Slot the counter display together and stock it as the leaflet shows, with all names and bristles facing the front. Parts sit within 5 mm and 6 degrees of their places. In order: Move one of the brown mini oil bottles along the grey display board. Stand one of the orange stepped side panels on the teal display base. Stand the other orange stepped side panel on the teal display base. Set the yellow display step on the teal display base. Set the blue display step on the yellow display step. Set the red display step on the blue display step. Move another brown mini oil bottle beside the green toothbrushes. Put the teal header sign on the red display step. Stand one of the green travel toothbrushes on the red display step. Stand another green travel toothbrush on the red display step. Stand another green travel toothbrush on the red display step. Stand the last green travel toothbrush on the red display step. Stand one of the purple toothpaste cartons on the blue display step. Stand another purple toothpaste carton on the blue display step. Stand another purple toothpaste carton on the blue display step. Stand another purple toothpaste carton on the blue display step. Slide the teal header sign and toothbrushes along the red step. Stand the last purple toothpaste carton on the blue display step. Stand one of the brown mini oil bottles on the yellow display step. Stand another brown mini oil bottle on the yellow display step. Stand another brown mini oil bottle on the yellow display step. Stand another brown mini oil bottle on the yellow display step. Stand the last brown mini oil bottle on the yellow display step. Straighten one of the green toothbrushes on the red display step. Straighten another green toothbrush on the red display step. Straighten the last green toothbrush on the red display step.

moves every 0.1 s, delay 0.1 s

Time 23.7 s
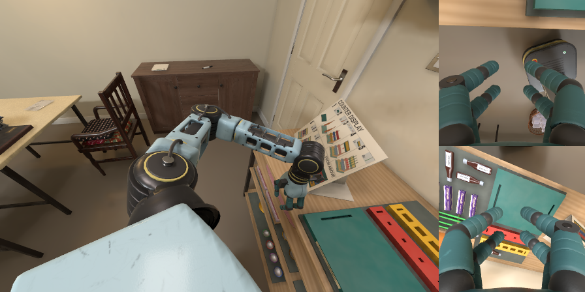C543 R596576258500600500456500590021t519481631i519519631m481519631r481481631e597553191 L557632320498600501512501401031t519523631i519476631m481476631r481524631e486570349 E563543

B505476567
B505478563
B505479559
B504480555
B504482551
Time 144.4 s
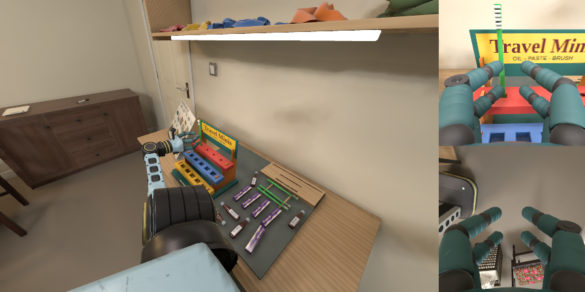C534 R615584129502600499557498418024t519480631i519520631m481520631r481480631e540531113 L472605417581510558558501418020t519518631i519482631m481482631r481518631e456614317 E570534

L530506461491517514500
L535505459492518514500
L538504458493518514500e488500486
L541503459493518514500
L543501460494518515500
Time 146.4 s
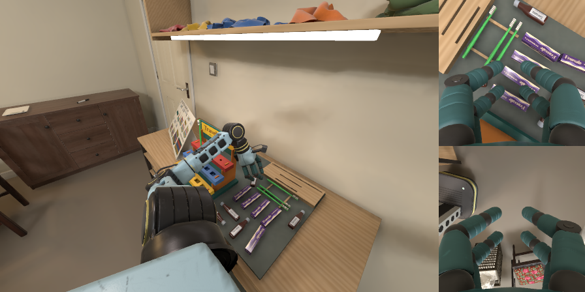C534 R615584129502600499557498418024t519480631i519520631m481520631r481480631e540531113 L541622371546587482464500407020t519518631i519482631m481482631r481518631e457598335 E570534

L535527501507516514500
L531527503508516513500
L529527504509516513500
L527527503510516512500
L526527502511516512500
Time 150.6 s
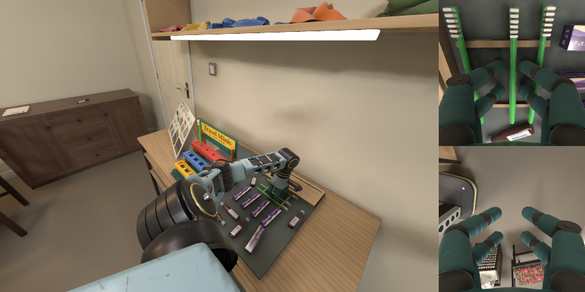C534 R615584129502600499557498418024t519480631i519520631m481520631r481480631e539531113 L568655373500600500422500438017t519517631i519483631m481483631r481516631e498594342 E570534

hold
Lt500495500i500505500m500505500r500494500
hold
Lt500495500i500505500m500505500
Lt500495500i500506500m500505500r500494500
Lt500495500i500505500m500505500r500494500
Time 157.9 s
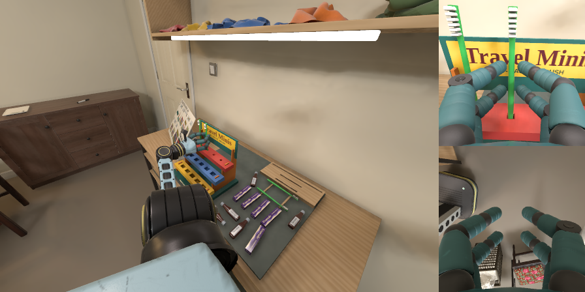C534 R615584129502600499557498418024t519480631i519520631m481520631r481480631e540531113 L484604419576500565565499424017t519517630i519484631m481483631r481516631e465620312 E570534

L499500499r500502500
L491500492
L482500483499501500500
L486501473498504503500
L499503467495508506500
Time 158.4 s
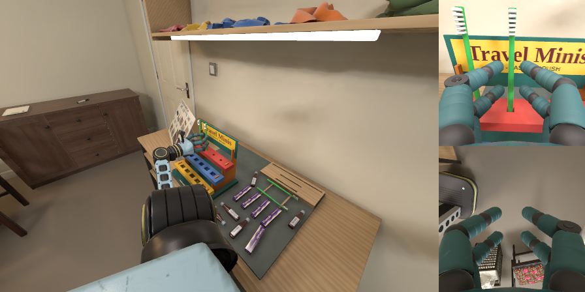C534 R615584129502600499557498418024t519480631i519520631m481520631r481480631e540531113 L481604415576501565565498424019t519517631i519482631m481482631r481518631e464620311 E570534

L519502465493512509500t500501500
L534501466492515511500
L541500467492517513500
L541500467492518514500
L538501467492518515500
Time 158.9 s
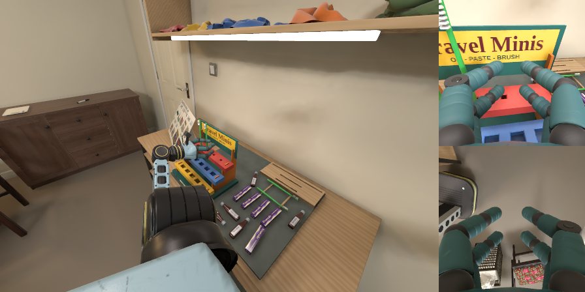C534 R615584129502600499557498418024t519480631i519520631m481520631r481480631e540531113 L491605401585519549550499413020t519518631i519482631m481482631r481518631e459621304 E570534

L535502468493518515500
L533504469494518515500
L532506470494518515500
L531508472495518516500
L530510473496518516500
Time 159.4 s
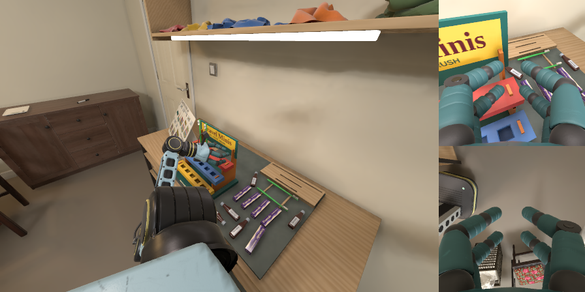C534 R615584129502600499557498418024t519480631i519520631m481520631r481480631e540531113 L506607386588542524527499404020t519518631i519482631m481482631r481518631e454618305 E570534

L530512476497517516500
L530515478497517516500
L531516480498517516500
L531517482499517516500
L531518485501517516500e498484527
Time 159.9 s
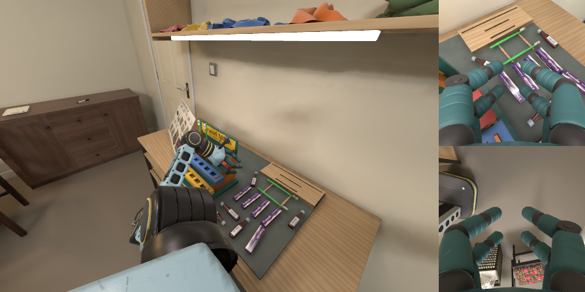C534 R615584129502600499557498418024t519480631i519520631m481520631r481480631e540531113 L520614375576565499499499400020t519518631i519482631m481482631r481518631e451613313 E570534

L531519487501517516500
L532520489502517516500
L533520491503517516500
L533521493504517515500
L533521494505517515500
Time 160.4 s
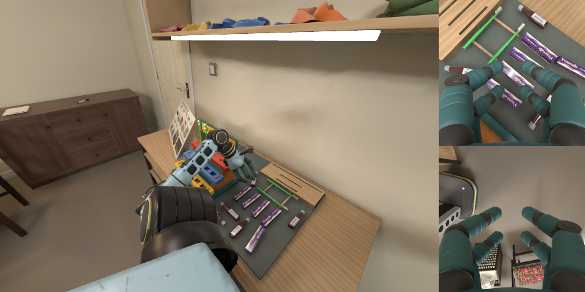C534 R615584129502600499557498418024t519480631i519520631m481520631r481480631e540531113 L533623370558580485476499403020t519518631i519482631m481482631r481518631e452607324 E570534

L532522495505517515500
L532521497506516515500
L531521498507516514500
L530521499508516513500
L528520499509517513500
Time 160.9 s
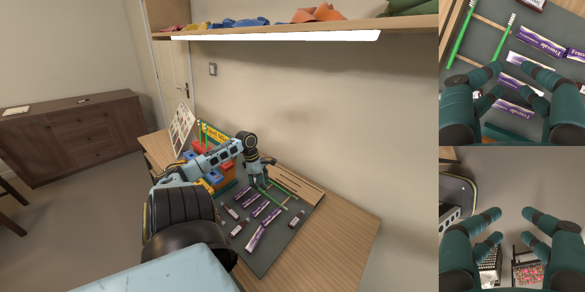C534 R615584129502600499557498418024t519480631i519520631m481520631r481480631e539531113 L547633368533592481453498412020t519518631i519482631m481482631r481518631e462597339 E570534

L526519500510516513500
L524518500511516512500
L523517499511516511500
L521515498511516510500
L518513497511515509500
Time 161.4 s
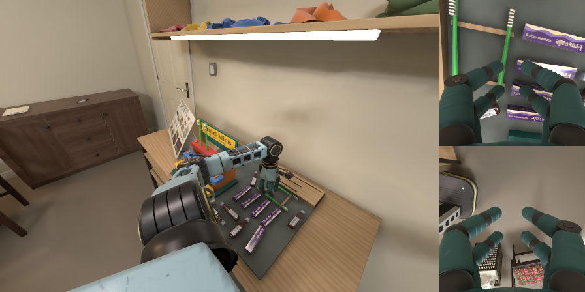C534 R615584129502600499557498418024t519480631i519520631m481520631r481480631e539531113 L557642368511599489433499426020t519518631i519482631m481482631r481518631e478592345 E570534

L513510497509513508500
L509507497507510506500
L504504498505506503500
L502501499503503501500
hold
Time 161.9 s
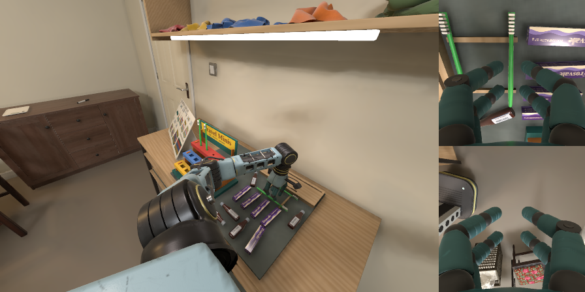C534 R615584129502600499557498418024t519480631i519520631m481520631r481480631e539531113 L561645367500600500422500437020t519518631i519482631m481482631r481518631e488594344 E570534

hold
L499500500
L499501500t500499500
L500509501t500496498i500506498m500505498r500494498
L501518502t500498500i500501500m500501500r500498500
L502521502t500496499i500507498m500506498r500493498
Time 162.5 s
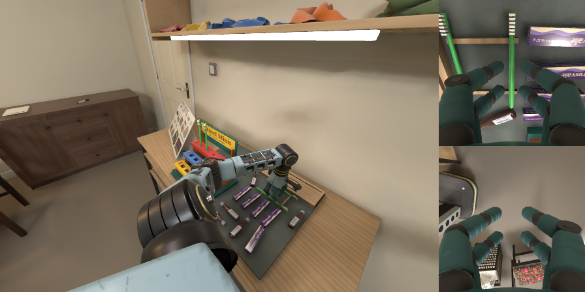C534 R615584129502600499557498418024t519480631i519520631m481520631r481480631e539531113 L562647367500600500422500438016t519516630i519484630m481484630r481516630e489594344 E570534

L501518502t500493498i500512496m500512496r500488496
L500513501t500501501i500499501m500499501r500502501
L499510500t500503501
L499506500
Lr500508503
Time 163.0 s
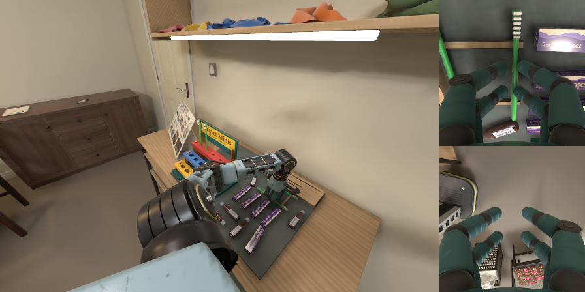C534 R615584129502600499557498418024t519480631i519520631m481520631r481480631e539531114 L563654368500600500422500438014t519516631i519485631m481485631r481511629e490596343 E570534

L501505502r500508503
Li500499500r500507503
L501502502
Lr500501500
L498500499r500499499
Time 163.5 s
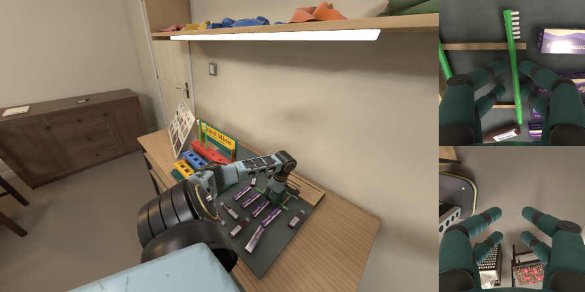C534 R615584129502600499557498418024t519480631i519520631m481520631r481480631e539531113 L563655368500600500422500438017t519517631i519484631m481484631r481519632e491597342 E570534

L497502498r500498499
hold
Lr500499500
hold
hold
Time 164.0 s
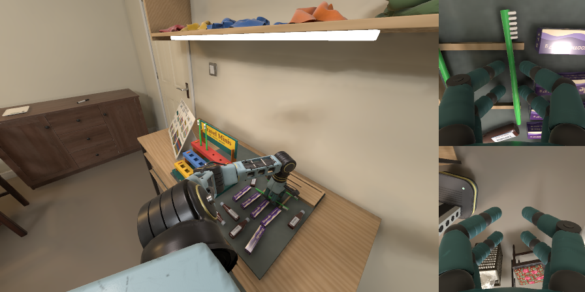C534 R615584129502600499557498418024t519480631i519520631m481520631r481480631e539531113 L562656368500600500422500438017t519517631i519484631m481484631r481517631e490597342 E570534

Lt500495500i500505500m500504500r500495500
Lm500505500
Lt500495500r500495500
Lt500495500i500505500m500505500r500495500
Lt500495500i500505500m500505500r500495500
Lt500499500i500502500m500505500r500495500
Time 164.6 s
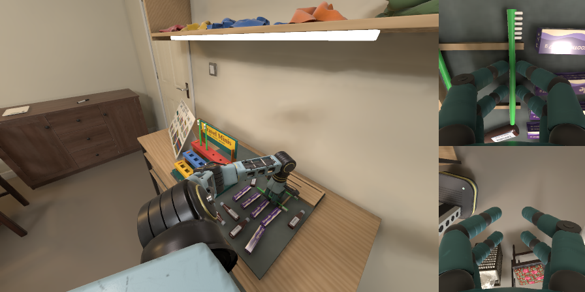C534 R615584129502600499557498418024t519480631i519520631m481520631r481480631e539531113 L562656368500600500422500438007t519511631i519488631m481488631r481512631e490597342 E570534

Lt500492496i500512494m500512494r500488494
Lt500483491i500526485m500525485r500475485
L499499500t500475485i500536474m500536474r500464474
L499491500m500535475
L498481500499499499500t500477486m500534475r500466475
L495475501497495497500
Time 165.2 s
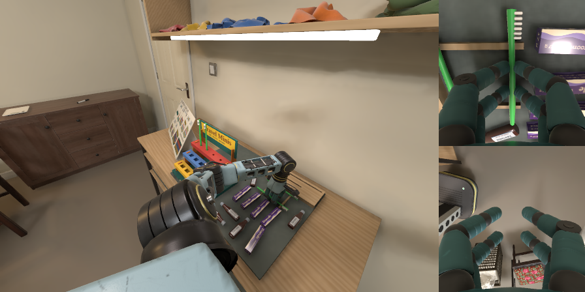C534 R615584129502600499557498418024t519480631i519520631m481520631r481480631e539531113 L562655368500600500422500438001t519508630i519491631m481491631r481509631e490597342 E570534

L489474503494491495500
L483475503491488492500
L476474503489486490500
L470472502489484488500
L467470500489483487500
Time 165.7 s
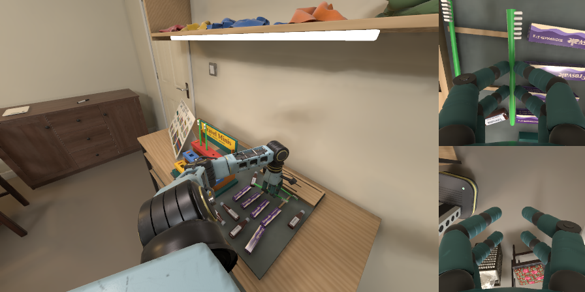C534 R615584129502600499557498418024t519480631i519520631m481520631r481480631e539531113 L558644368509599492430500428001t519508630i519491631m481491631r481509630e481593345 E570534

L464468500490484487500e449492493
L463467500490484487500
L460466502491484487500
L458466503492483486500
L457466505493483486500
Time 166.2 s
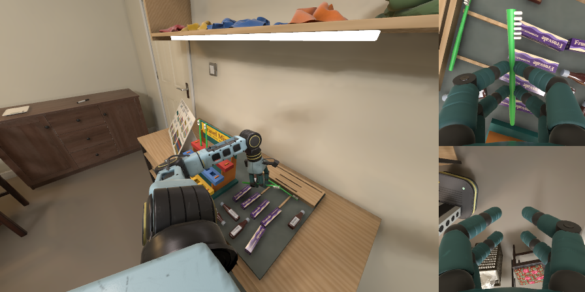C534 R615584129502600499557498418024t519480631i519520631m481520631r481480631e539531113 L544630369532593482450501413001t519508630i519491631m481491631r481509630e461592341 E570534

L457466507493483486500
L458467509494484486500
L459468511495484486500
L461469513496484485500
L463471515496483485500
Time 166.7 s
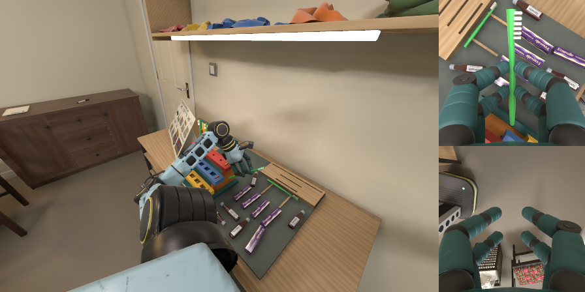C534 R615584129502600499557498418024t519480631i519520631m481520631r481480631e540531113 L527615372556582485473501404001t519508630i519491631m481491631r481508630e450601328 E570534

L466473518497483484500
L469474520498484484500
L472476522499484484500t500478488
L474479523500483484500
L476482524501483484500
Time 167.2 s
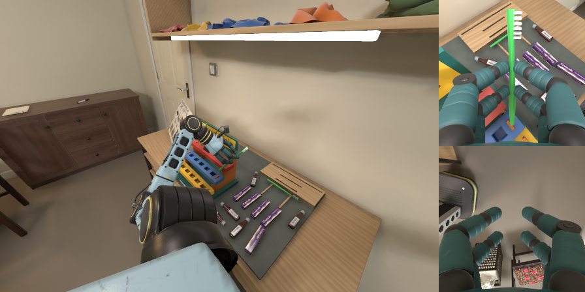C534 R615584129502600499557498418024t519480631i519520631m481520631r481480631e540531113 L513603380576565498497500400001t519508630i519491631m481491631r481508630e449607321 E570534

L478484525502483484500
L481486526503483484500
L483489526503483484500
L484492526504483484500
L485495525505483485500
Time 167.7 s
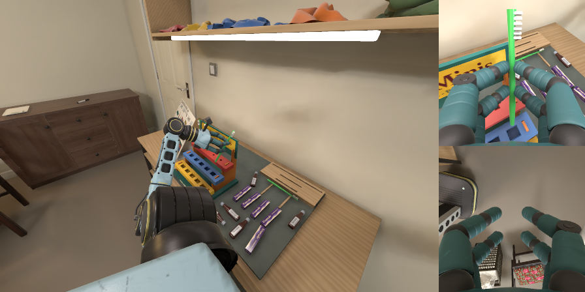C534 R615584129502600499557498418024t519480631i519520631m481520631r481480631e540531113 L505595392587545520522500403001t519508630i519491631m481491631r481508630e452611317 E570534

L485498523506483485500
L486501521507483485500
L486503519508483486500
L486505516508483486500
L486506513508484487500
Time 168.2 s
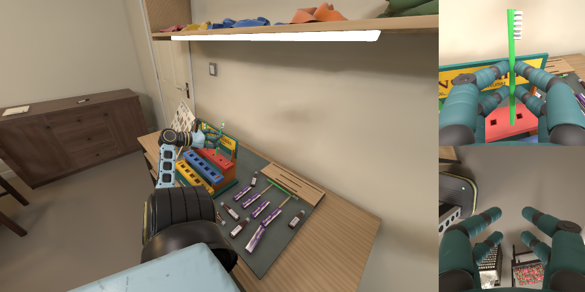C534 R615584129502600499557498418024t519480631i519520631m481520631r481480631e540531113 L499594403587522544546500411001t519508630i519491631m481491631r481508630e459618311 E570534

L486506510508485488500
L487505508507487490500
L490504506506490493500
L494503503504494496500
L497501501502497498500
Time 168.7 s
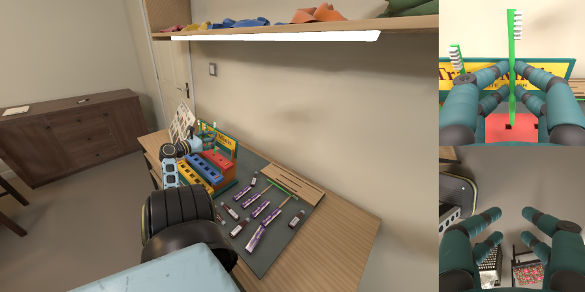C534 R615584129502600499557498418024t519480631i519520631m481520631r481480631e540531113 L493596408578503563563500422001t519508630i519491631m481491631r481508630e468623305 E570534

hold
L499500500
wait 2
L499503500501500500500
L499506500502500500500
L500508500
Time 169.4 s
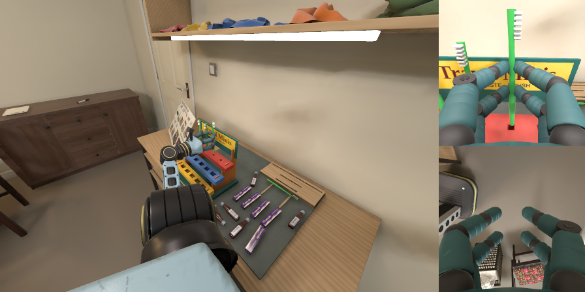C534 R615584129502600499557498418024t519480631i519520631m481520631r481480631e540531113 L493596408576500565565500424001t519508630i519491631m481491631r481508630e469624304 E570534

L500509500
L500509500
L499510500
L499512500
L499513500
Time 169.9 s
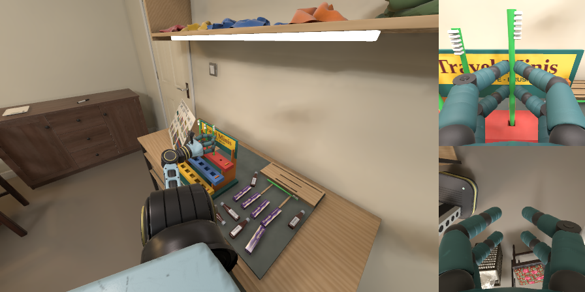C534 R615584129502600499557498418024t519480631i519520631m481520631r481480631e540531113 L493600408576499565565502424001t519508630i519491631m481491631r481508630e471624303 E570534

L499510500
hold
L499502500
hold
Lt500479488m500535474
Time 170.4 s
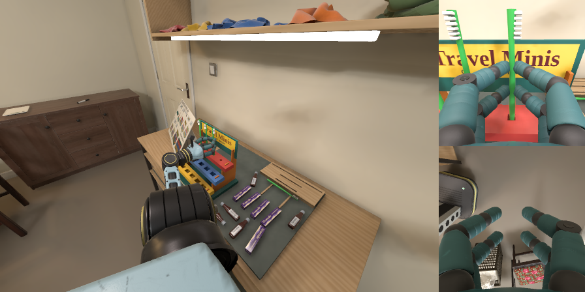C534 R615584129502600499557498418024t519480631i519520631m481520631r481480631e540531114 L493603408576499565565501424001t519508630i519491631m481491631r481508630e471625302 E570534

Lt500483491i500529481m500529481r500472482
L499501501500500500500t500493497i500512494m500512494r500488494
Lt500501500i500499500m500499500r500501500
Lt500503500i500497500m500497500r500503500
Lt500505500i500496500m500495500r500505500
L499501500t500508500i500493500m500493500r500507500
Lr500507500
Lt500504501i500496500r500504500
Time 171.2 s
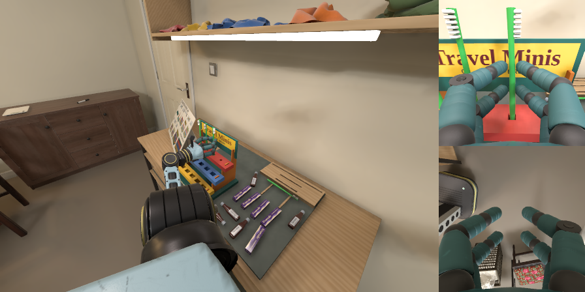C534 R615584129502600499557498418024t519480631i519520631m481520631r481480631e540531113 L493604408576499565565502424012t519514630i519486631m481486631r481514631e471625302 E570534

L498500499
L490500492
L481499483500499500500
L478495479500495500500
L484490479500489500500
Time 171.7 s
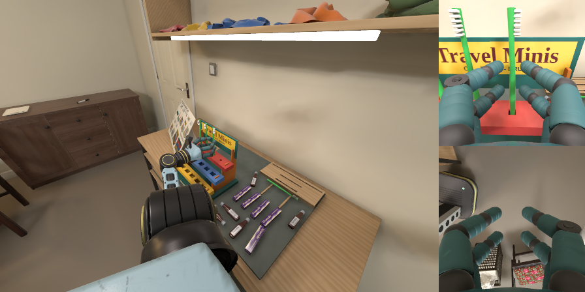C534 R615584129502600499557498418024t519480631i519520631m481520631r481480631e540531113 L490604406576499565565502424020t519518631i519482631m481482631r481518631e470625300 E570534

L495486485499483501500
L505484491498479501500
L511483495498478502500
L513483497497477502500
L512483497497477502500
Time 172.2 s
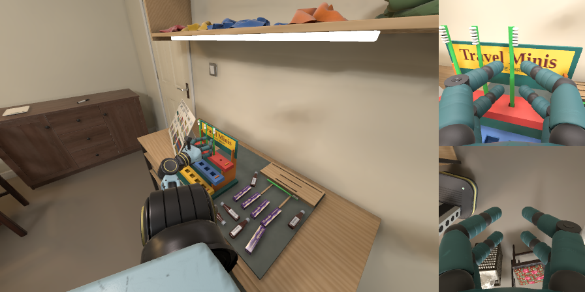C534 R615584129502600499557498418024t519480631i519520631m481520631r481480631e540531114 L488599400558502582582501442020t519518631i519482631m481482631r481518631e476627289 E570534

L511484497496476501500
L510484497495477502500
L509484497493477502500
L507485498492477502500
L506485499491477501500
